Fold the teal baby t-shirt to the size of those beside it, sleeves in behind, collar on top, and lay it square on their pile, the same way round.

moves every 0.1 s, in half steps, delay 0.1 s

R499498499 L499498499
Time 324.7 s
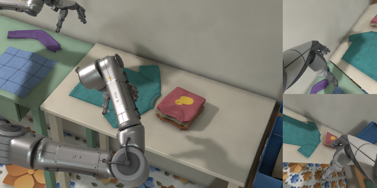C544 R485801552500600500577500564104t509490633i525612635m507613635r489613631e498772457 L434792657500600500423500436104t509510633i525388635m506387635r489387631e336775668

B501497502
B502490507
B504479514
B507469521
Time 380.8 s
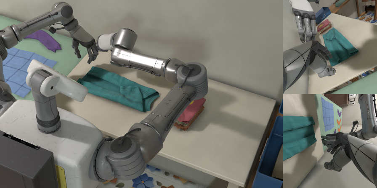C544 R476818645521577560404506526039t514523634i525579636m507579635r488579631e550769546 L445835655500600500410500543040t514477634i525422635m507421635r489421631e361787609

R480532433446524529500e499512501
R478522436450518525500e499512501
R476516440457514520500e496508502
R479512446462512517500 Le510504504
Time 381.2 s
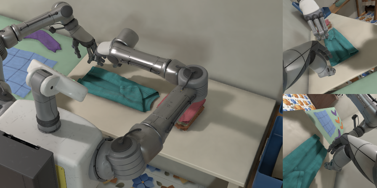C544 R471825630509597524409499540039t514523634i525579636m507579635r488579631e550771546 L445834655500600500410500543040t514477634i525422635m507421635r489421631e361787609

R483508454468510514500
R486498462476506511500
R490504469483504506500
R496498483490502505500
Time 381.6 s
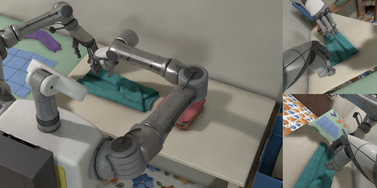C544 R467827620501600503411500546039t514523634i525579636m507579635r488579631e551771545 L445835655500600500410500543040t514477634i525422635m507421635r489421631e361787609

R498498493
hold
hold
R500498497500500500500
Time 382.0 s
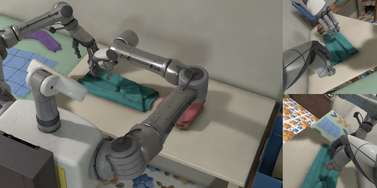C544 R467827619500600500412500547039t514523634i525579636m507579635r488579631e551772545 L445835655500600500410500543040t514477634i525422635m507421635r489421631e361787609

Rt500501500i500498499r500499500 Lt500499500i500501500m500502500r500502500
R494498500i500498500r500498500 L504498496t500498500m500501500r500503500
R489500503t501509499i499495499m499498500 L508500494t501490498i499505499m500503499
R482502505t500502500i500499500 L512502492500502500500t500498500i500502500m500501500r500501500
R478506507t500505499i500497499m500499500 L514504491t500495499i500504499m500502499
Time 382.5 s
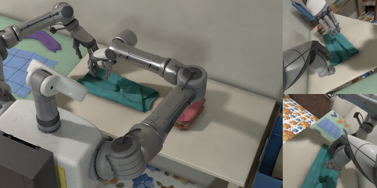C544 R464828620500600500412500547032t515528634i525575635m506578635r488577631e549772547 L447835655500600500410500544031t515471633i524425635m506423635r489423631e362787609

R475508510t499497501i500501501m500499501 L517504491t499504501i500499500m500500501
R472510510 L518506489500502500500
R469512510 L519506491i500498501
R469514510t500499500m500499500 L519508491
